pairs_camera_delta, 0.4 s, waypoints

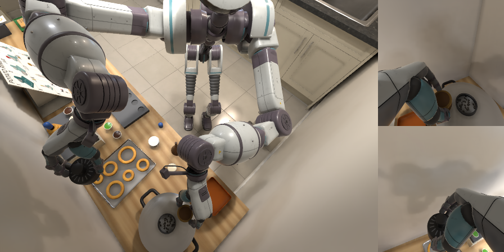R -295 118 488, 0 75 66, -100 4 -4, 66, tips 21 14 153, 29 101 154, 6 100 154. L -9 299 610, -36 61 70, -59 -74 33, 31, tips 22 -21 153, 22 -91 155, 9 -54 84. Base. Camera 1736, 2 -43 -90

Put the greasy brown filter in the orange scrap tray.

R: position x=+0 y=+0 z=-1 rotation rx=+0.0 ry=-0.1 rz=+0.1 grip=-15 thumb thumb_x=+3 thumb_y=+39 thumb_z=-7 index index_x=-1 index_y=-26 index_z=-4 middle middle_x=+1 middle_y=-13 middle_z=-3 | L: position x=+84 y=-30 z=+39 rotation rx=+0.8 ry=-1.2 rz=-3.2 grip=-15 thumb thumb_x=+1 thumb_y=-15 thumb_z=-2 index index_x=+2 index_y=+14 index_z=-2 middle middle_x=+0 middle_y=-1 middle_z=-4 | base forward=+0 left=+0 turn_left=+0.0
